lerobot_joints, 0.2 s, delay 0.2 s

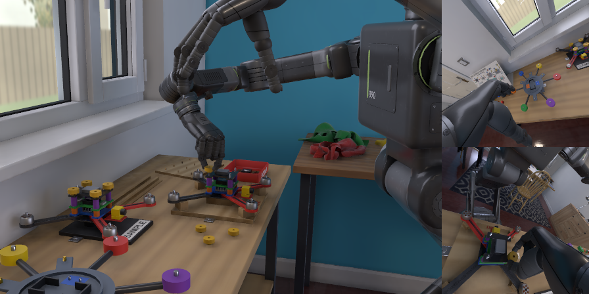R joints 77 38 -80 80 115 -91 -94, 443 -159 874, -1 0 -100, -71 71 0, 9, tips 15 30 124, 16 63 125, 7 45 63, -10 43 56, -22 42 51. L joints 96 75 -59 107 81 -90 30, 450 386 1136, 0 0 -100, -100 0 0, 96, tips 15 12 123, 21 -106 124, 4 -106 125, -13 -107 122, -28 -104 102. Torso joints 277. Camera 509 978 1194, -8 -97 -23, -100 8 2
{"right_j1.pos": 77.3, "right_j2.pos": 37.6, "right_j3.pos": -80.2, "right_j4.pos": 79.7, "right_j5.pos": 114.9, "right_j6.pos": -90.7, "right_j7.pos": -94.1, "right_grip.pos": 9, "right_thumb_x.pos": 15.4, "right_thumb_y.pos": 30.5, "right_thumb_z.pos": 123.9, "right_index_x.pos": 15.9, "right_index_y.pos": 63.3, "right_index_z.pos": 125.2, "right_middle_x.pos": 6.6, "right_middle_y.pos": 44.7, "right_middle_z.pos": 63.0, "right_ring_x.pos": -10.4, "right_ring_y.pos": 42.9, "right_ring_z.pos": 55.7, "right_little_x.pos": -22.1, "right_little_y.pos": 42.1, "right_little_z.pos": 50.9, "left_j1.pos": 96.0, "left_j2.pos": 75.0, "left_j3.pos": -59.3, "left_j4.pos": 107.5, "left_j5.pos": 81.3, "left_j6.pos": -90.3, "left_j7.pos": 30.2, "left_grip.pos": 100, "left_thumb_x.pos": 15.1, "left_thumb_y.pos": 12.0, "left_thumb_z.pos": 123.1, "left_index_x.pos": 21.1, "left_index_y.pos": -105.7, "left_index_z.pos": 124.2, "left_middle_x.pos": 4.0, "left_middle_y.pos": -106.2, "left_middle_z.pos": 125.3, "left_ring_x.pos": -12.5, "left_ring_y.pos": -106.9, "left_ring_z.pos": 121.6, "left_little_x.pos": -28.1, "left_little_y.pos": -104.4, "left_little_z.pos": 102.2, "t1.pos": 276.5}

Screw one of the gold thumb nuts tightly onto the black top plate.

{"right_j1.pos": 76.0, "right_j2.pos": 39.4, "right_j3.pos": -79.8, "right_j4.pos": 81.9, "right_j5.pos": 113.9, "right_j6.pos": -86.3, "right_j7.pos": -89.2, "right_grip.pos": 0, "right_thumb_x.pos": 16.2, "right_thumb_y.pos": 44.8, "right_thumb_z.pos": 119.2, "right_index_x.pos": 17.8, "right_index_y.pos": 49.3, "right_index_z.pos": 120.9, "right_middle_x.pos": 6.6, "right_middle_y.pos": 44.8, "right_middle_z.pos": 63.0, "right_ring_x.pos": -10.6, "right_ring_y.pos": 43.2, "right_ring_z.pos": 55.5, "right_little_x.pos": -21.7, "right_little_y.pos": 42.1, "right_little_z.pos": 51.0, "left_j1.pos": 96.0, "left_j2.pos": 75.0, "left_j3.pos": -59.3, "left_j4.pos": 107.5, "left_j5.pos": 81.3, "left_j6.pos": -90.3, "left_j7.pos": 30.2, "left_grip.pos": 100, "left_thumb_x.pos": 15.1, "left_thumb_y.pos": 12.0, "left_thumb_z.pos": 123.1, "left_index_x.pos": 21.1, "left_index_y.pos": -105.7, "left_index_z.pos": 124.2, "left_middle_x.pos": 4.0, "left_middle_y.pos": -106.2, "left_middle_z.pos": 125.3, "left_ring_x.pos": -12.5, "left_ring_y.pos": -106.9, "left_ring_z.pos": 121.6, "left_little_x.pos": -28.1, "left_little_y.pos": -104.4, "left_little_z.pos": 102.2, "t1.pos": 276.5}
